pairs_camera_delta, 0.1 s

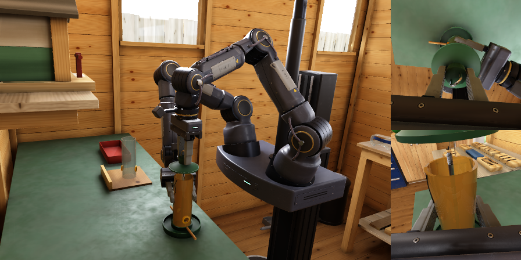R -37 203 897, 22 51 -83, -97 2 -24, 57. L -32 81 863, -5 96 27, -47 -26 84, 32. Base. Camera 550, 5 -96 -28

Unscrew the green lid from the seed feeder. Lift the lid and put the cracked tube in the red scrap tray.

R: position x=-1 y=-1 z=+1 rotation rx=+0.6 ry=+0.1 rz=+0.1 grip=-5 | L: position x=+2 y=-9 z=-26 rotation rx=-0.1 ry=+1.3 rz=+0.3 grip=-32 | base forward=+0 left=+0 turn_left=+0.0
